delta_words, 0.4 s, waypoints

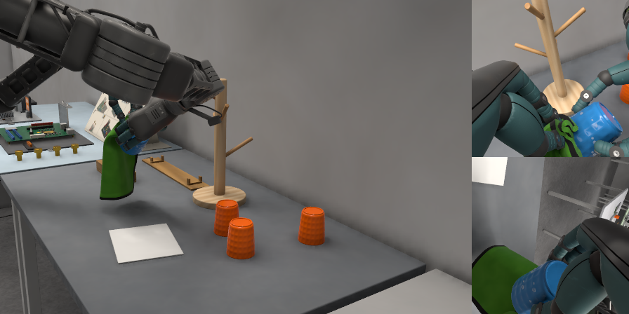R -222 270 1105, -47 48 74, -69 33 -65, 44, tips 16 17 125, 21 76 126, 4 76 126, -13 68 122. L -246 243 1153, 18 94 -29, -85 1 -52, 3, tips 16 -32 124, 22 -50 126, 4 -49 126, -12 -47 122. Base. Camera 1262, 1 27 96, 100 -2 0

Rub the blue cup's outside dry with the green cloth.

R right 2 up 1 away 2 tipaway 21 ccw 21 tipright 34 close 15t502528494i499483496m501489497r500500500 L left 1 down 1 close 3t506455476i495528484m501514491r500500500 B500500500
